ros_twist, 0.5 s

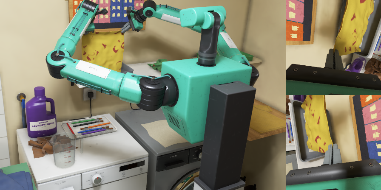R 734 55 599, 64 40 -65, 71 1 70, 2. L 737 274 603, 70 -17 -69, -70 2 -72, 2. Base. Camera -997 898 991, 80 -46 -38, -48 -88 5

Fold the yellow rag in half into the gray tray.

right_twist: {linear: {x: 0.000, y: -0.005, z: -0.001}, angular: {x: 0.00, y: 0.00, z: 0.00}}
right_gripper: {position: 0.000}
left_twist: {linear: {x: -0.002, y: -0.003, z: -0.001}, angular: {x: 0.00, y: 0.00, z: 0.00}}
left_gripper: {position: 0.000}
cmd_vel: {linear: {x: 0.000, y: 0.000}, angular: {z: 0.000}}
